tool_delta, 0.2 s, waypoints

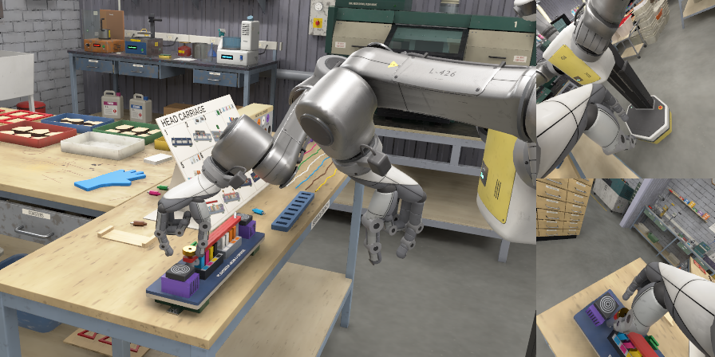R -137 445 916, 1 100 0, -100 1 0, 26, tips 13 18 136, 17 73 135, 6 47 80, -11 44 71. L 189 331 703, 0 100 0, -87 0 -50, 17, tips 15 -27 134, 16 -74 135, 7 -47 80, -11 -43 71. Base. Camera 551, 2 31 95, 100 -5 0

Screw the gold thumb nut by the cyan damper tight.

R507474502499500501487t503514498i499500500m500500499r500500499 L502503502500500500500t500499499i500500500m500499500r500500500 B500500501
